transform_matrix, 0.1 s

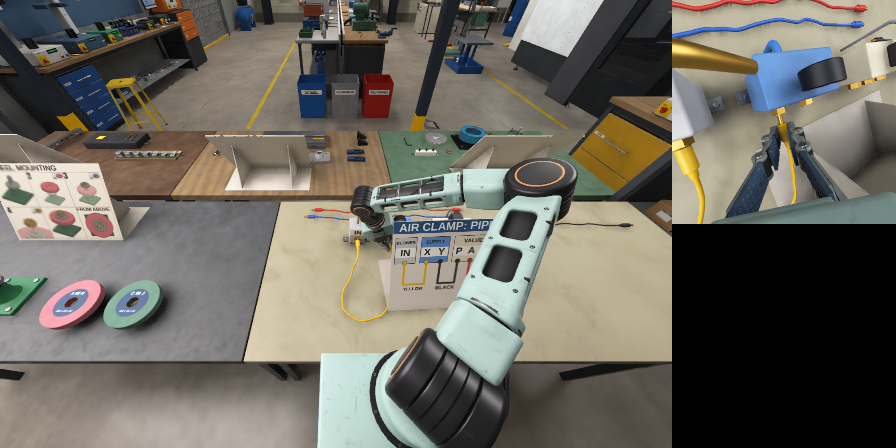R 478 -64 60, 11 -44 -89, -1 -90 44, 14. Base. Head 0 49. Camera -2 135 729, 66 0 -75, 0 -100 0
matrix: 0.994 -0.013 0.112 0.478 0.038 -0.897 -0.440 -0.064 0.106 0.442 -0.891 0.060; gripper: 0.014
base: 0.000 0.000 0.000
head: 0.000 0.851

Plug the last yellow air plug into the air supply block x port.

matrix: 0.994 -0.013 0.112 0.484 0.038 -0.897 -0.440 -0.064 0.106 0.442 -0.891 0.060; gripper: 0.000
head: -0.001 0.851
